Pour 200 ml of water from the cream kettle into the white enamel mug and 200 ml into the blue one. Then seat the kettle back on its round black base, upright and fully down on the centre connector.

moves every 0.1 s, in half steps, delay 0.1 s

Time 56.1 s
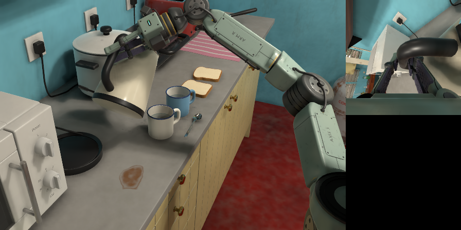C533 R461592474412543481524576561022e586608448

R492516456524474492500
R493516458524474495500
R494518459524474495500
R499518460524474495500
R500518462525472496500
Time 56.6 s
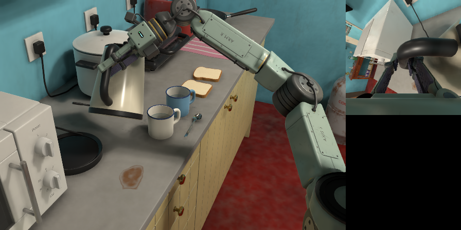C533 R458598462421553470511561579022e580608448

R502518463525472499500
R502520463527474501500
R503520467527474501500
R506520470526474502500
R508522471526474502500
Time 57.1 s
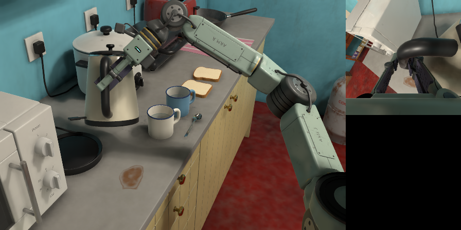C533 R458604453430562464491542590022e576610449

R506522476524474503500
R506520476527472506500
R506520479526474508500
R509522481524474509500
R509520484522472509500
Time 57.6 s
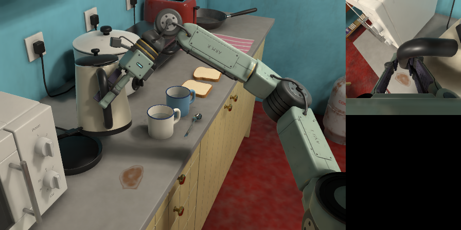C533 R459612446437567460466523591022e575614450

R507518487522472509500
R505518489519470509500
R504514493516470509500
R504510496512468508500
R501506499509468505500
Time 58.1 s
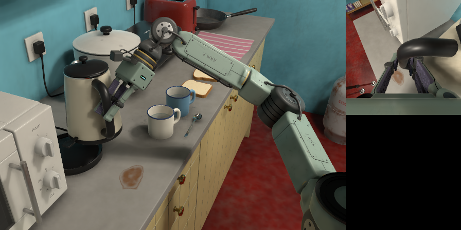C533 R460619442445569453441508580022e571619451

R499502499507466504500
R497502500506466505500
R496502502506468505500
R496502504506470505500
R493500504506472505500
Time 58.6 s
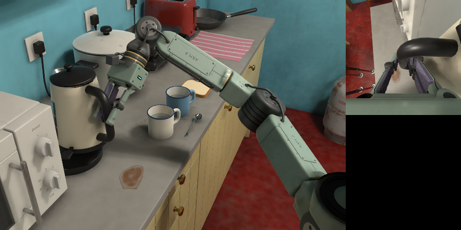C533 R460621442462569439419507558022e558620448

R493502504503476506500
R494502503503484506500
R497504503504490507500
R500500503
R500496503505498510500
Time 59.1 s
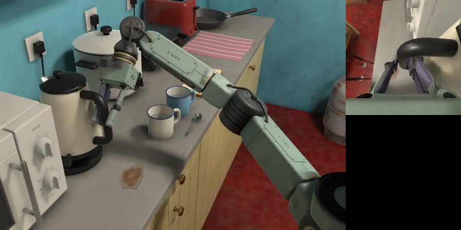C533 R458624443474569433409507542022e546618444

hold
hold
R500494500502500507500
hold
R501492501503500508500
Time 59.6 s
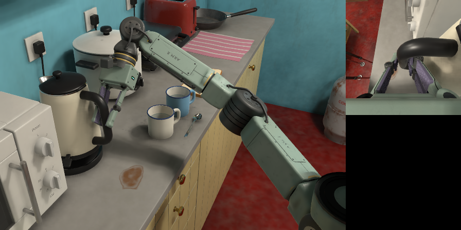C533 R458624443474569433409505541022e547619444

R501492501
hold
hold
hold
R500502500
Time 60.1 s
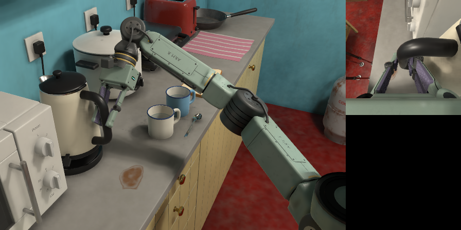C533 R458624443473569433409504541022e547619444

R500508497
R500514497
R500514500502500507500
R501512501
R500508503
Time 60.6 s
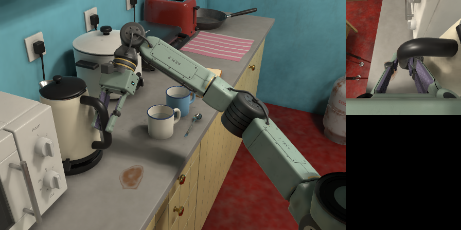C533 R458628442473569433409504541022e548622445

R496504504
R492502506
R492502506
R493502507
R495502506
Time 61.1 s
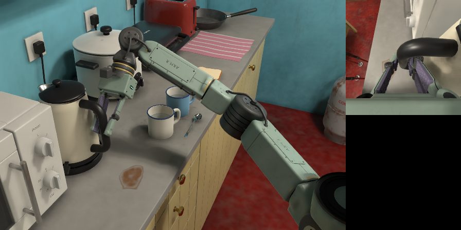C533 R457631443473569433409504541022e547623445

R495502506
R497504503
R499502501
R500500503
hold
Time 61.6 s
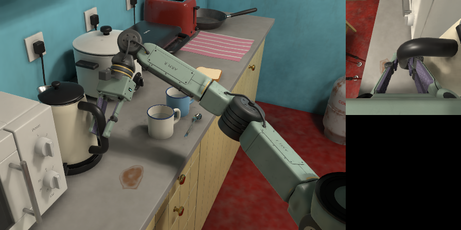C533 R455633444473568432409503541022e546624445

hold
R499504501501500499532
hold
R500504500
hold
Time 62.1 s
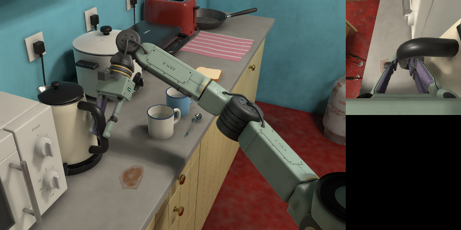C533 R455633444474569432409505540027e545623444

hold
hold
hold
hold
R502494504
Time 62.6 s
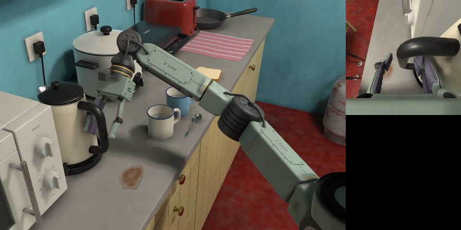C533 R455633444473569433409504541054e546624445

R506484514
R511472527
R514462538
R521454545500504500503
R530452544500508500503
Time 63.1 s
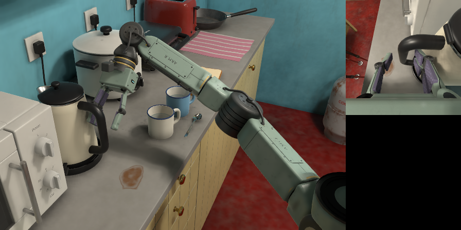C533 R458628450473569433409504541054e543619443

R542454540500514500500
R555462529500520500500
R556472519500524500500
R551478513500522500500
R538484509500518500500
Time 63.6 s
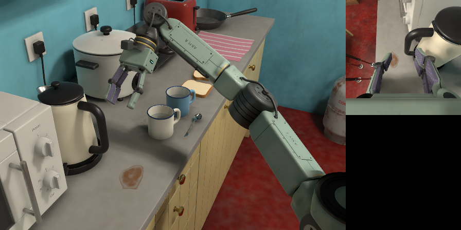C533 R469617458464569437416504553057e555615446

R526488508499512499500
R514492505499506499500
hold
R501500499
hold
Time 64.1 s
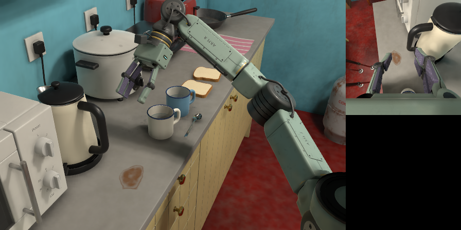C533 R475614460458569441421504562057e565616449

hold
hold
hold
R499502501
hold
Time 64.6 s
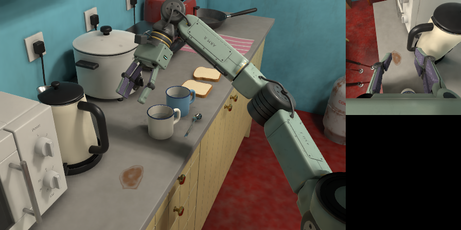C533 R475614460458569441421504561057e565616449

hold
hold
hold
hold
hold
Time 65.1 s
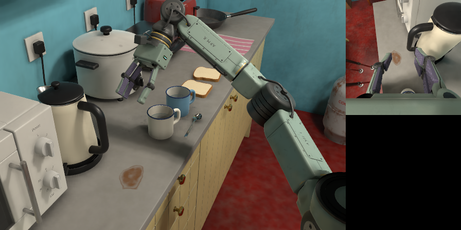C533 R475615460458569441421504561057e565616449

hold
hold
hold
hold
hold
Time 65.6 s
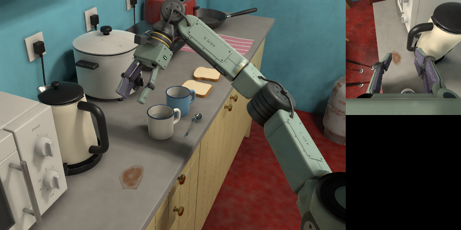C533 R475615460458569441421504561057e565616449

hold
hold
hold
hold
hold
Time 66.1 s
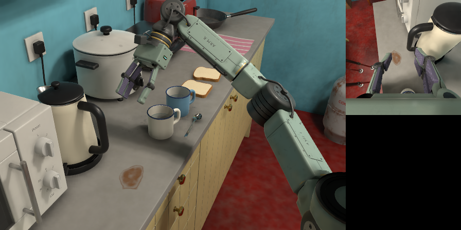C533 R475615460458569441421504561057e565616449

done
